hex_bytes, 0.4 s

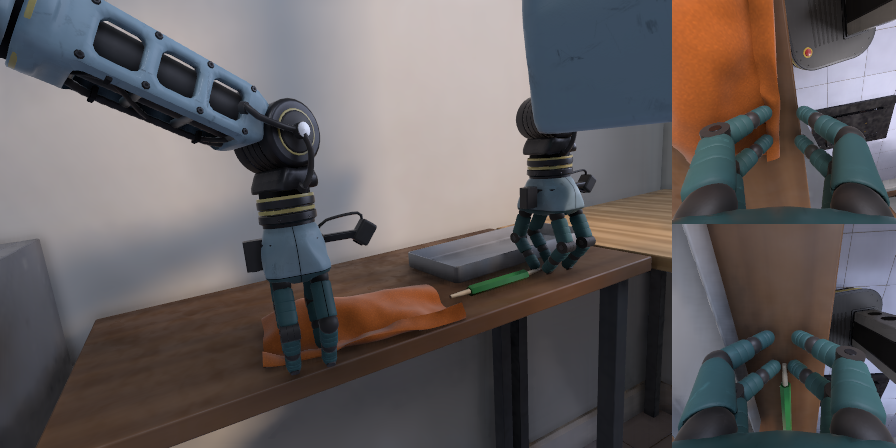R 314 200 572, 0 100 0, 38 0 -93, 17, tips 19 -17 129, 19 16 129, -19 12 129, -19 -12 129. L -51 199 374, 3 100 -8, 24 -9 -97, 25, tips 18 21 132, 19 -20 131, -19 -20 131, -19 20 131. Base. Camera 216, -2 18 98, 99 11 0

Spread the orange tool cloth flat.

5E48616457FF7FB839C7980079582D8008A483E8008C783C80073A83C82F7AF60F8FE7D678CC3F800800800800800800800800800800800800800800800
